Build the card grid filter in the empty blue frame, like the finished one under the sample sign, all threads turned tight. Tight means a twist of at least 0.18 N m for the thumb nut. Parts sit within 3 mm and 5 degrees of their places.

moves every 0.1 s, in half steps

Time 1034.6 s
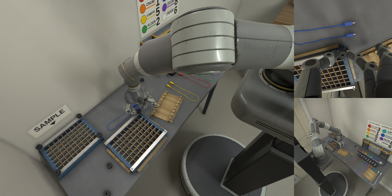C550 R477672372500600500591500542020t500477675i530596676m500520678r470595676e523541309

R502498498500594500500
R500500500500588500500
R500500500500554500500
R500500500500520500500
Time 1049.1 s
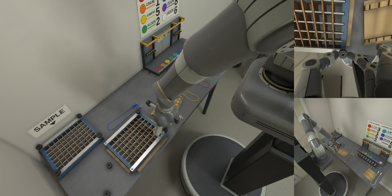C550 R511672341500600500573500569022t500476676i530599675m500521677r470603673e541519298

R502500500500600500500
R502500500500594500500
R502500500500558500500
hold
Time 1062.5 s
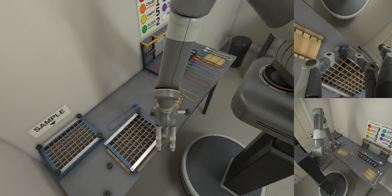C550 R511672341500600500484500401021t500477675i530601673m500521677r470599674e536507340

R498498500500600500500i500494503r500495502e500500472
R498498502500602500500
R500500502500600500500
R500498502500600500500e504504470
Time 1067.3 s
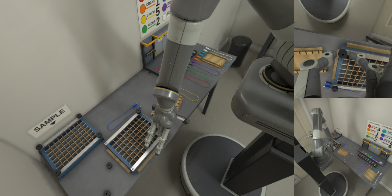C550 R511672341500600500455500411032t500471676i530625657m500527678r470623659e536507337

R502500500500398500500
R502500502500398500500
R500500502500398500500r500503497e499500516
R500500500500398500500
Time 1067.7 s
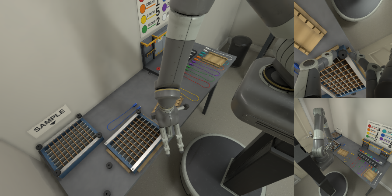C550 R511672341500600500534500406032t500471676i530625657m500527678r470623659e536507342

R502500500500398500500
R502500502500402500500
R500500502500438500500
hold
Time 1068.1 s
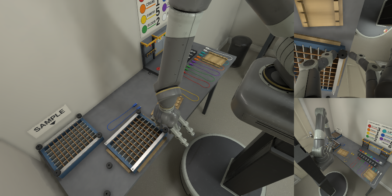C550 R511672341500600500586500448032t500471676i530625657m500527678r470623659e536507347

R500500498500500500500
hold
Rt500504500m500497501r500502498
Rt500506500m500496501
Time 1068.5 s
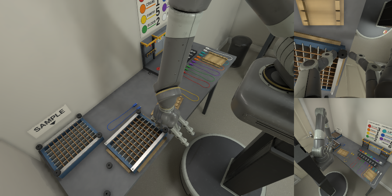C550 R511672341500600500586500448030t500472676i530625657m500526678r470622659e536507347

Rm500495500
Rt500501499m500498499
Rt500505498i500497503m500492497r500501499
Rt500511496i500493506m500484494r500498502
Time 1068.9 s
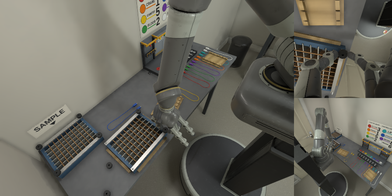C550 R511672341500600500586500448024t500475676i530624658m500522678r470621660e536507347

R502498500500504500500t500515494i500493506m500478491r500494505
R500498500500538500500i500492506m500480492r500492506
R500498500500580500500t500516495i500492506m500479492r500491506
R500498500500598500500i500492506r500493505
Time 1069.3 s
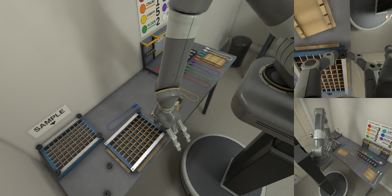C550 R511672341500600500557500418021t500476675i530614666m500521677r470611668e536507345

R500498500500602500500t500515495i500492505r500492505
R500498500500602500500i500492505r500492505
R498498500500600500500i500492505m500478491
R498498500500600500500i500492505r500495503
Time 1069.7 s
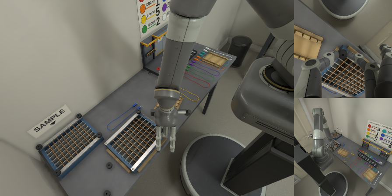C550 R511672341500600500481500402021t500476675i530604672m500521678r470604672e536507340

R498500500500600500500i500492504r500496502e502502470
R498500500500600500500
R498498500500600500500
R498498502500598500500i500496501r500497501
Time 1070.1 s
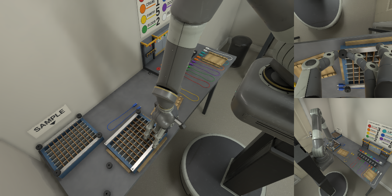C550 R511672341500600500417500444021t500476675i530597675m500521678r470600674e536508334

R500498502500598500500
R500498500500600500500i500498501r500497501e501504462
R500498500500600500500r500497501e503506456
R500500502500600500500
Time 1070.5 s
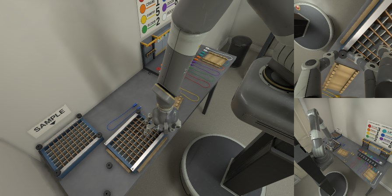C550 R511672341500600500402500520021t500476675i530595676m500521678r470596676e536509325

R502500502500600500500e506510451
R502498502500600500500
R502498500500600500500
R502500500500598500500e506516449
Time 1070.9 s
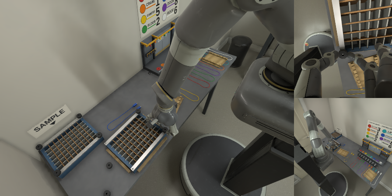C550 R511672341500600500445500584021t500476675i530595676m500521678r470595676e538512315

R502498502500598500500
R502498502500600500500
R502500500500600500500e510520451
R504498500500600500500
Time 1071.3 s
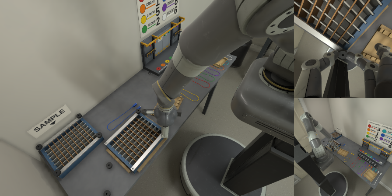C550 R511672342500600499521501598021t500476675i530595676m500521677r470595676e539516304

R504498500502600500500
R502500500502600500500
R502498500500600500500
R502498500500600500500e509524461
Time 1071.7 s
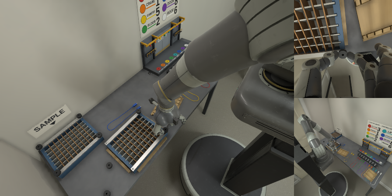C550 R512672341500600500584500554021t500476676i530595676m500521678r470595676e541521295

R500498500500596500500
R500500500500562500500
hold
hold
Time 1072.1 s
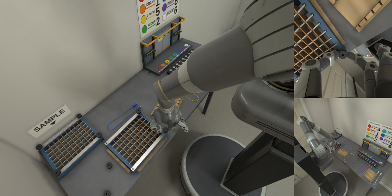C550 R512672341500600500598500519021t500476675i530595676m500521677r470595676e542524290

R500498500
Rt500512496m500482494
R500498502500496500500t500504499m500493498
R502498502500492500500t500499500m500501500
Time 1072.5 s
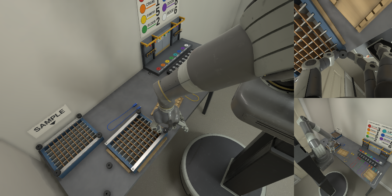C550 R512672341500600500598500522022t500476676i530595676m500521678r470595676e542524290

R502500502500474500500t500498500m500502500
R502500500500454500500t500497500m500503500
R500500500500430500500t500497500m500503500e497486518
R500498500500410500500
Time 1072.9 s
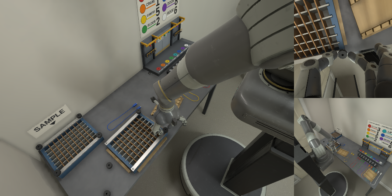C550 R512672342500600500579500561029t500472676i530595676m500524678r470595676e542522293

R500498502500402500500
R500500502500400502500i500507497m500501500r500507497
R500500500500398500500i500517491m500501500r500518490e491480537
R498498500500398500500i500517490m500502500r500520488
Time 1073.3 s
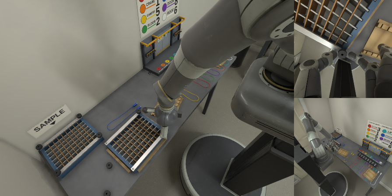C550 R512672342500600500512500599031t500471676i530605671m500526678r470606671e540517302

R498500500500398500500i500516489r500518488
R500500502500398500500i500515489m500501500r500513490e493482543
R500500500500398500500t500499500r500509493
R500500498500398500500i500507494
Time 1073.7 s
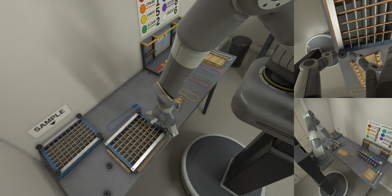C550 R511672341500600500436500577032t500471676i530623659m500527678r470622659e538512312

R500500500500398500500r500503498
R500498500500398500500
R500500500500398500500r500501499
R500500498500398500500i500501499
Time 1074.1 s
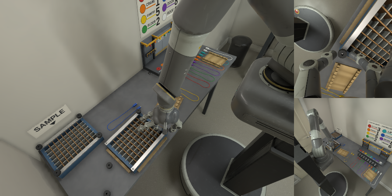C550 R511672341499600500400499507033t500471676i530624657m500527678r470624658e537509324

R500500500500398498500
R502500500500400498500r500503497e498496528
R502500500500400500500
R502498500500398500500
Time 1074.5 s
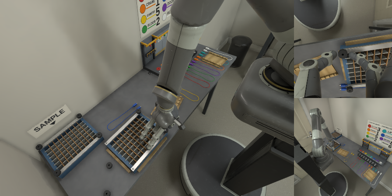C550 R511672341500600500426500433033t500471676i530624657m500527678r470622659e536508332

R500498500500398500500
R500500500500400500500
R502500500500400500500
R502500500500400500500
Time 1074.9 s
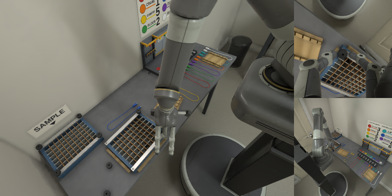C550 R511672341500600500497500400033t500471676i530624657m500527678r470623659e536507339

R502500500500400500500r500503497
R502500500500398500500e499500516
R502500502500398500500
R502500502500402500500
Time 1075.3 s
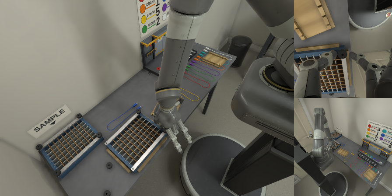C550 R512672341500600500570500428033t500471676i530624657m500527678r470622659e536507344

R500500502500436500500
R500500500500478500500
hold
hold
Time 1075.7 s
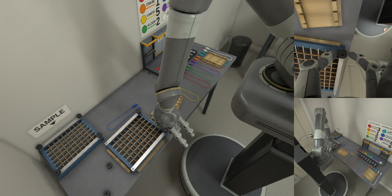C550 R512672341500600500583500444033t500471676i530624657m500527678r470622659e536507346

Rt500503500m500498500r500502498
R500500500500500500500t500506500m500495500
hold
Rt500505500m500495500r500503497
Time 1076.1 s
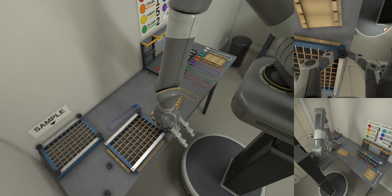C550 R512672341500600500583500444026t500474676i530624657m500523678r470621660e536507346

Rt500503499i500499501m500496499r500503497
Rt500509496i500496504m500488495r500500499
R500500500500504500500t500514494i500493506m500480491r500496503
R500500500500536500500t500515494i500492506m500479491r500494505
R500498500500578500500t500515495i500492506m500478492r500494504
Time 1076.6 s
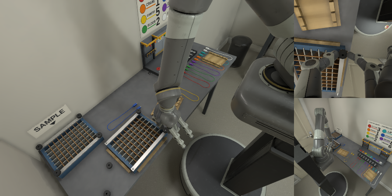C550 R512672341500600500575500434022t500476675i530618662m500521677r470614666e536507345

R500498500500598500500i500492506r500496503
R498500500500602500500i500492505r500496502
R498500500500602500500i500492505m500478491r500494503
R498498500500602500500i500492505r500496503e502500472
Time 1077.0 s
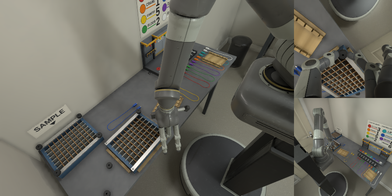C550 R512672341500600500506500400021t500477675i530608669m500521677r470608670e536507340

R498498500500602500500i500492505r500493504
R498500500500602500500i500492505
R500500500500602500500i500491504r500501499
R498498500500602500500
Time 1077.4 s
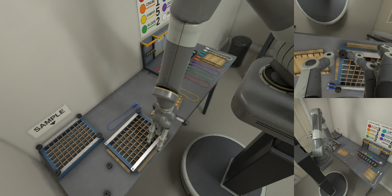C550 R511672341500600500431500427021t500476675i530599674m500521677r470598676e536508334

R498498502500602500500e501504466
R500500502500600500500
R500500502500600500500
R500498502500602500500e505508456
